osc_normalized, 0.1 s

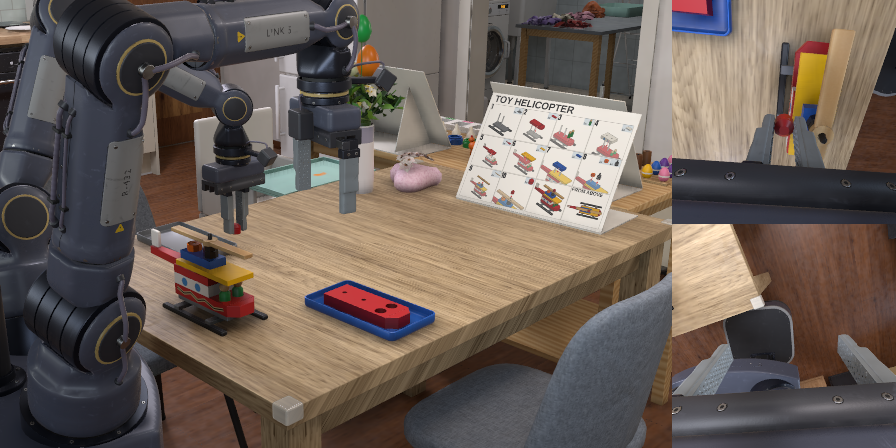R 386 -203 357, 0 0 -100, 0 -100 0, 110. L 448 247 168, -1 0 -100, -96 -26 1, 19. Base. Camera -161 -1186 693, 47 82 -32, 87 -50 0

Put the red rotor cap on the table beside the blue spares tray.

[-0.003, 0.001, 0.001, 0.000, 0.000, 0.000, -1.00, 0.103, -0.008, -0.085, 0.000, 0.000, 0.000, 0.84, 0.000, 0.000, 0.000]
